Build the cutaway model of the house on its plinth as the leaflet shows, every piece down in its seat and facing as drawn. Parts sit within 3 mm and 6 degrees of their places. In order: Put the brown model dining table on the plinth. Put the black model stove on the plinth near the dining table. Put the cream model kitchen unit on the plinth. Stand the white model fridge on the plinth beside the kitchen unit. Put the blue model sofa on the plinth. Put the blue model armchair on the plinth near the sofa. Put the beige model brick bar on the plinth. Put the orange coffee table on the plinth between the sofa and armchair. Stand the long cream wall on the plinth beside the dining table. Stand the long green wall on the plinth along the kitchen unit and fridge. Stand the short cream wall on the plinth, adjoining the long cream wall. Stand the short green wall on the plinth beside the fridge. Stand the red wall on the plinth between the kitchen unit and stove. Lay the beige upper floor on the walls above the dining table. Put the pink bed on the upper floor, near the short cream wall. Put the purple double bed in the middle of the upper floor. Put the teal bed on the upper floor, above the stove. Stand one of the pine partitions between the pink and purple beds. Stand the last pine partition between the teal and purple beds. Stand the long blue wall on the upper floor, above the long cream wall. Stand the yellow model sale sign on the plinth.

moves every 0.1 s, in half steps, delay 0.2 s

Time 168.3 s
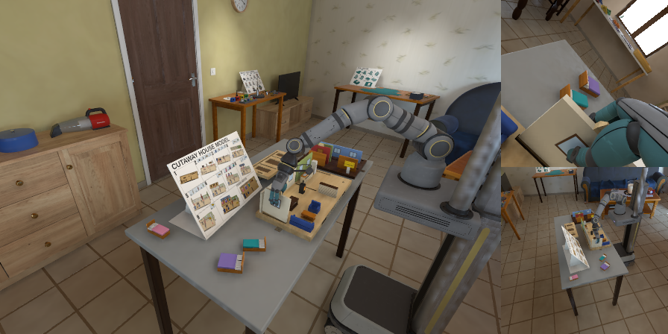C526 R528634449494600504437499422003t513531605i520546606m506547605e614550474

R502506502
R502508500
R504508501
R504506499
R504504499
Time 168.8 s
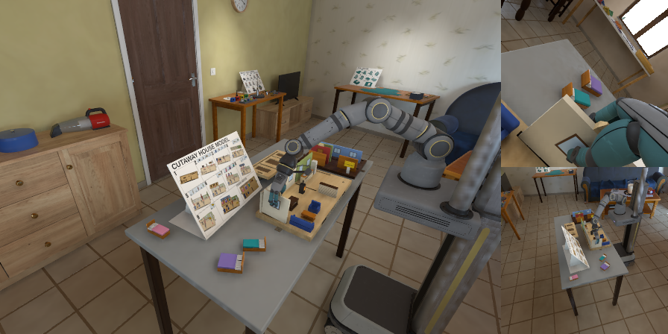C526 R528636449495600504438500421003t513531605i520546606m506547605e613551475

R502504500496500497500
R499508504495500495500
R495510505495500493500
R495512507495500491500
R495512505
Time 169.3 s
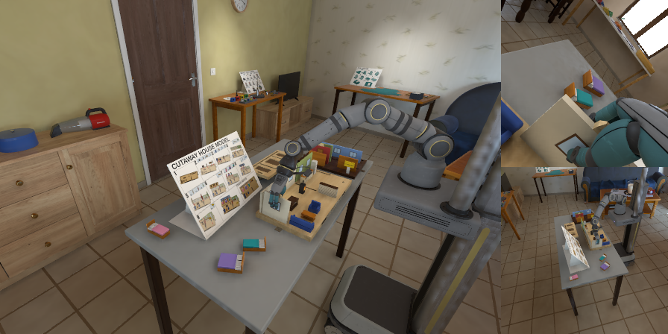C526 R528638449496600503438500421003t513531605i520546606m506547605e613553475

R497508506497500495500
R499506504
hold
hold
Ri498493498
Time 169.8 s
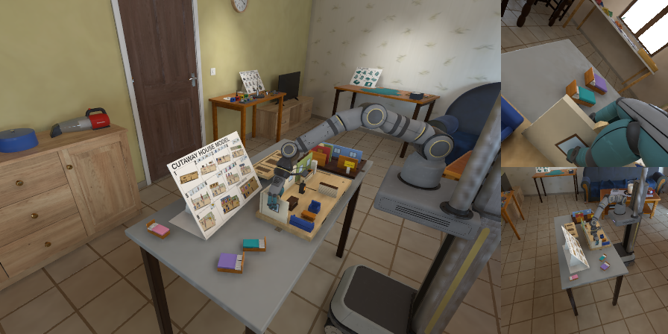C526 R527640450500600500438500421003t513531605i520546606m506547605e611557475

Rt501506498i499497499m499497499
Rt500499500i500500499m500501500
Ri500501500
Rt500499500i500502500m500502500
Rt500498500i500502500m500502500
Rt500497500i500503500m500503500
Rt500494500i500507500m500506500
Rt500496500i500506500m500504500
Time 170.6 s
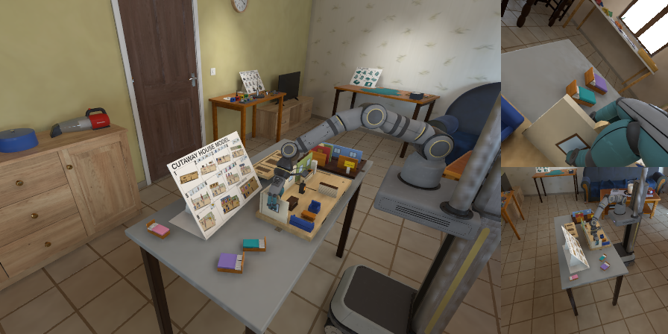C526 R527640450500600500438500421008t513529605i520549606m506549605e611557475

Ri500503499
Rm500501500
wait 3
R500490500
R502478500
R502454502
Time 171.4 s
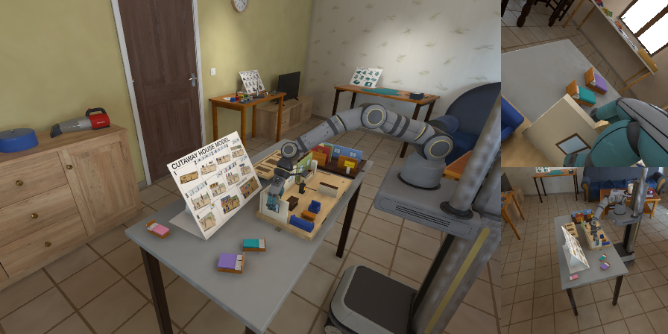C526 R527640450500600500438500421018t513524605i520554605m506555605e611557475

R502432502
R500408502
R501392504500502500500
R502394514501506496500
R506408529501514492500
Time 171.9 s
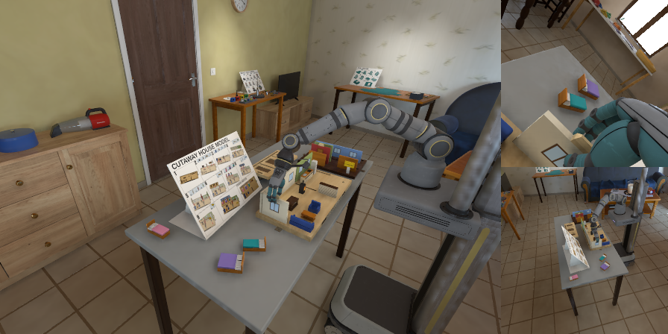C526 R527629450500600500438500421018t513524605i520554605m506555605e613552475

R508438556502526486500
R511464580503538480500
R517490607504552474500
R522506626504562470500
R529514635505568468500e505496509
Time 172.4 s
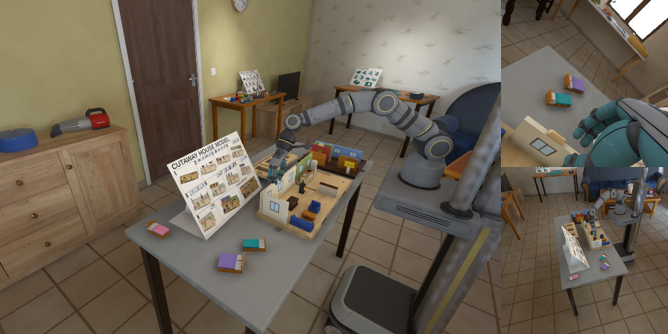C526 R529614458508600501427506431018t513524605i520554605m506555605e617544475

R532514640505572468500
R537512639506574471500
R541512639508574473500
R545510638507574477500
R547510636509576479500
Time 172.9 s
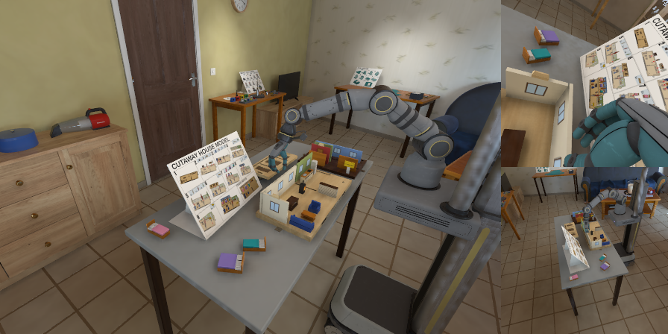C526 R535616482526596496408524468018t513524605i520554605m506555605e618543477

R551508635509576481500
R554506633511578481500
R560506632510578483500
R564504630512578486500
R568502629512578488500
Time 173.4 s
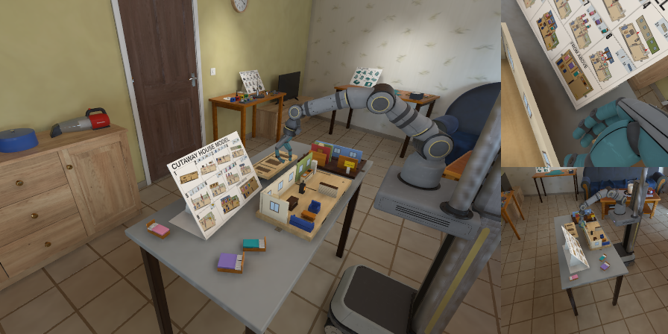C526 R546619512536592482411539524018t513524605i520554605m506555605e619543480

R571500627514578490500
R573498624516578490500
R577498622517576492500e495510509
R582496621519576495500
R586496619521576497500
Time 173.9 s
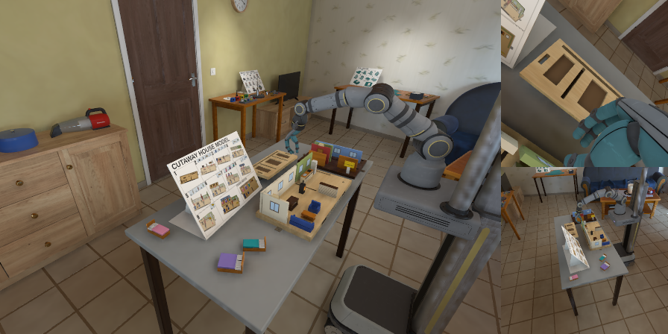C526 R559619537530591471441541569018t513524605i520554605m506555605e620544484

R590492616523574497500
R593492612523574497500
R598488609524574499500
R600486605526572502500
R603484602528572502500
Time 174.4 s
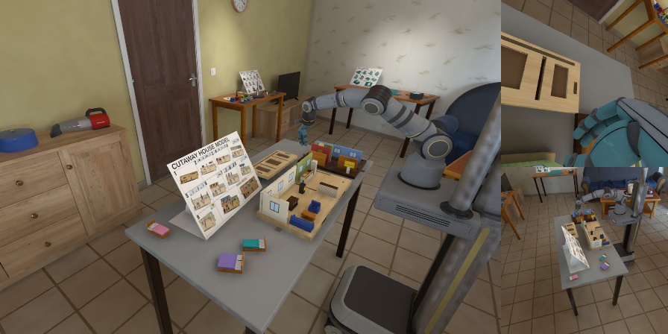C526 R577618560517594472487531594018t513524605i520554605m506555605e619546487

R605482600530570502500
R608484594530568502500
R609486588532564503500e493526519
R598500575530556504500e490530517
R582516560526546504500
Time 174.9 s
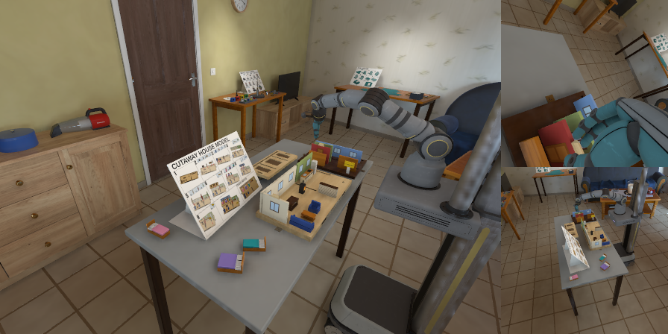C526 R597615581504599485534513593018t513524605i520554605m506555605e619549491

R559540543518532503500
R538556528512522500500
R520556515
R507544505
R504526501
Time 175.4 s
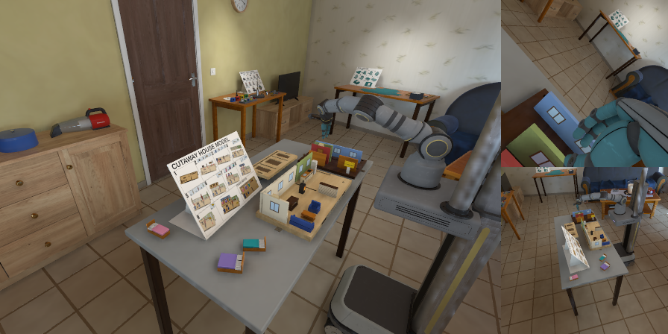C526 R611621591500600499558501581018t513524605i520554605m506555605e617555494

hold
hold
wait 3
R500508502500500502500
R500520502
R500538502
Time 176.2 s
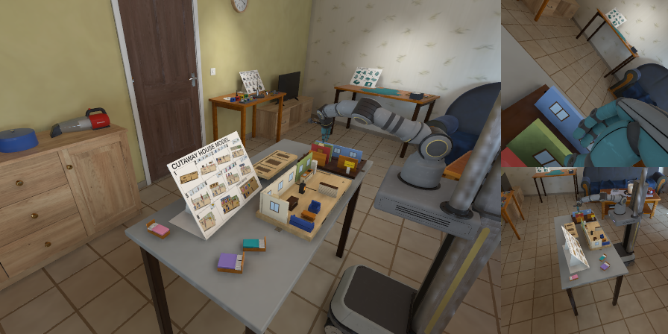C526 R612625592501600500559500581018t513524605i520554605m506555605e616558495

R500552500
R500552500
R500542500
R500524500
R500512500
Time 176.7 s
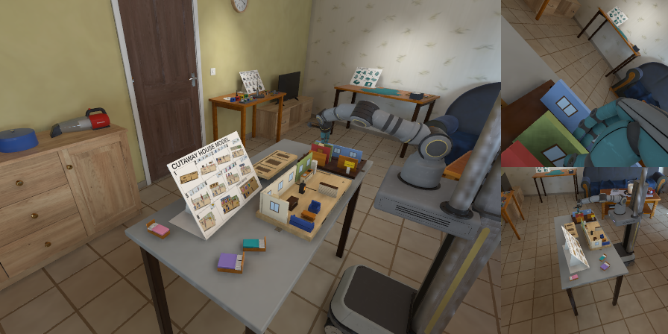C526 R612632592500600500559500581018t513524605i520554605m506555605e615561496

R500504500
Rt500505499i500498500m500497500
Rt500507499i500496500m500495500
Rm500495500
Rt500504500i500496500m500495500
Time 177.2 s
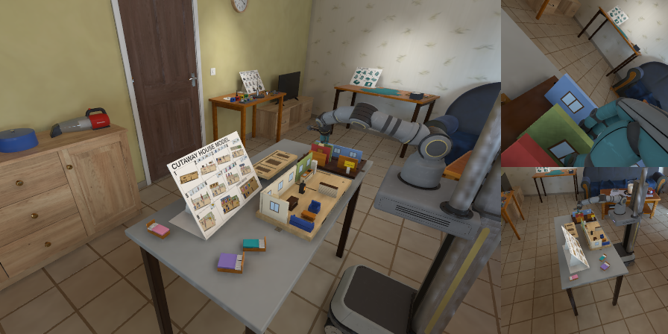C526 R612636592500600500559500581017t513525605i520554605m506554605e615563497

Rt500503500i500496500m500495500
Rt500501500i500496500m500495500
Rt500499500i500495500m500500499
Rt500501500i500499500m500498499
Rt500507498i499499499m499497498
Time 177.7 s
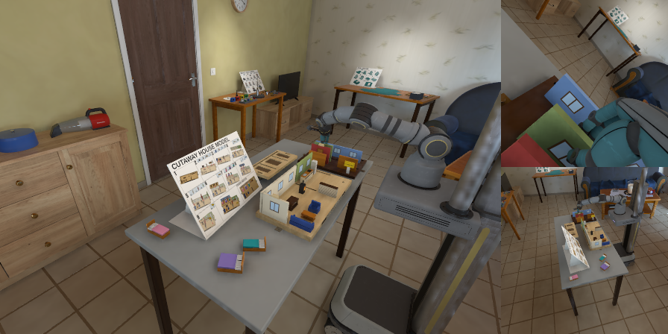C526 R611636592500600500559500581006t513530605i520549605m506548606e615563497

Rt501513496i499498498m499494498
R500498500t501514495i499496498m499493497
R500490500i499495498
R500478500
R500458502t501511496
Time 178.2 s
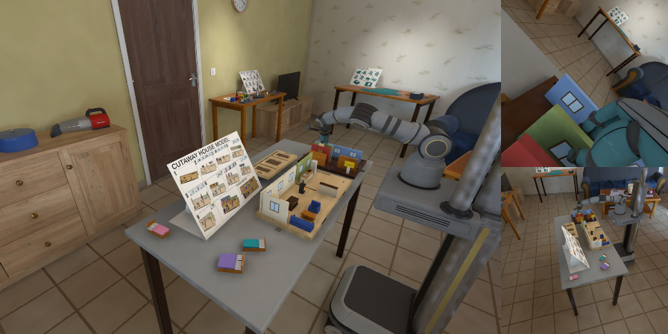C526 R611636592500600500559500581004t513531604i520548605m505547605e615563497

R500440502
R502426502
R502422500
R502434500
R500452500
